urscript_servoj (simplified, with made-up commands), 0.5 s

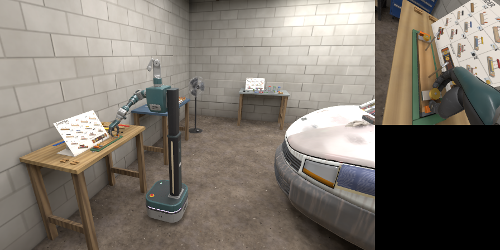R joints 80 14 -110 100 46 -42 51, 454 158 45, -1 -1 -100, 55 83 -1, 29, tips 15 25 124, 24 69 125, 6 69 125, -10 40 65, -21 39 59. Torso joints 787. Base. Camera -758 1650 768, 29 -90 -33, -95 -31 0
servoj([1.3879, 0.2514, -1.9277, 1.7376, 0.8083, -0.7281, 0.8828])
rq_move(177)
set_thumb([0.015, 0.025, 0.124])
set_index([0.024, 0.069, 0.125])
set_middle([0.006, 0.069, 0.125])
set_ring([-0.010, 0.040, 0.065])
set_little([-0.021, 0.039, 0.059])
set_torso([0.787])
set_base([0.000, 0.000, 0.0000])

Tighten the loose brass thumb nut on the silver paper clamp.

servoj([1.4061, 0.2552, -1.9441, 1.7221, 0.8602, -0.6662, 0.8019])
rq_move(193)
set_thumb([0.015, 0.029, 0.124])
set_index([0.024, 0.064, 0.125])
set_middle([0.006, 0.064, 0.125])
set_ring([-0.010, 0.040, 0.066])
set_base([0.000, 0.000, -0.0001])
